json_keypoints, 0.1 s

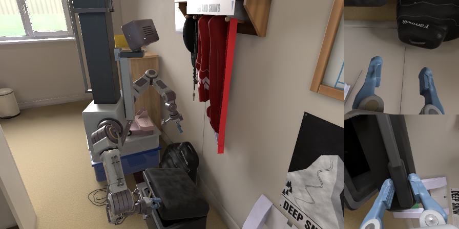R 236 -174 425, 74 55 -39, 36 17 92, 22. L 362 300 611, 33 5 -94, -15 99 0, 60. Base. Camera 334 -1012 1349, -2 90 -43, 100 1 -1
{"right": {"points": [147.4, -240.5, 472.1, 228.4, -177.7, 406.3, 243.3, -170.7, 444.4]}, "left": {"points": [322.3, 293.4, 724.3, 356.1, 339.1, 611.3, 368.3, 260.2, 611.3]}, "base": [0.0, 0.0, 0.000]}

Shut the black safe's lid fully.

{"right": {"points": [120.2, -247.9, 406.5, 211.7, -180.8, 365.9, 216.3, -178.4, 385.5]}, "left": {"points": [324.5, 295.1, 724.7, 358.4, 340.9, 611.8, 370.6, 262.0, 611.7]}, "base": [0.0, -0.3, -0.001]}
